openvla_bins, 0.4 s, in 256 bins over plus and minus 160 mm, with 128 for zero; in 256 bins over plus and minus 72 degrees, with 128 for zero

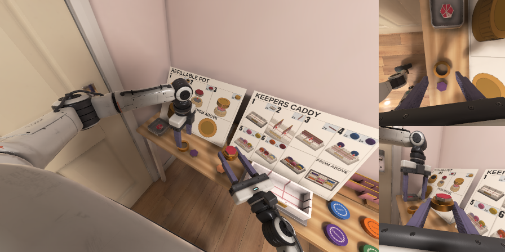R 152 105 538, -33 -68 65, 94 -24 23, 59. L -24 58 649, 0 69 72, 49 -63 60, 78. Base. Camera 591, 0 -69 -73

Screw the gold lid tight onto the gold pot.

128 128 128 128 128 128 91 123 130 134 128 127 127 155 128 128 128
